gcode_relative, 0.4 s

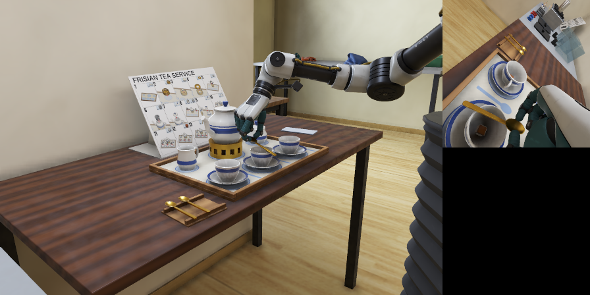R 474 -468 88, 6 -7 -100, 65 76 -1, 6, tips 17 31 106, 18 62 108, 7 43 67, -10 41 59, -21 40 54. Base. Camera 518 592 396, 4 -95 -30, -100 -4 -2

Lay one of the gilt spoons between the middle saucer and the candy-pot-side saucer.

G91 G1 X-35.4 Y-54.0 Z-15.3 A-0.7 B-0.8 C0.8 S4.1
M100 (index) 1.0 -1.1 -0.7
M100 (middle) 0.0 1.0 -0.4
M100 (little) -0.2 0.6 -0.9
